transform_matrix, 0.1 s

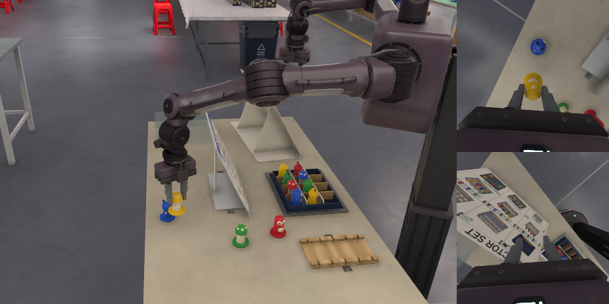R 440 -383 313, 0 0 -100, -99 12 0, 43. L 598 327 131, 0 0 -100, -57 -82 0, 35. Base. Camera 83 1282 840, 31 -83 -46, -93 -36 3
right matrix: -0.123 -0.992 -0.004 0.440 -0.992 0.123 0.000 -0.383 0.000 0.004 -1.000 0.313; gripper: 0.043
left matrix: 0.819 -0.573 0.001 0.598 -0.573 -0.819 -0.004 0.327 0.003 0.003 -1.000 0.131; gripper: 0.035
base: 0.000 0.000 0.000

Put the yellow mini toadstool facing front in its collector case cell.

right matrix: -0.123 -0.992 -0.004 0.441 -0.992 0.123 0.000 -0.383 0.000 0.004 -1.000 0.312
left matrix: 0.824 -0.567 0.001 0.598 -0.567 -0.824 -0.004 0.327 0.003 0.003 -1.000 0.148; gripper: 0.027
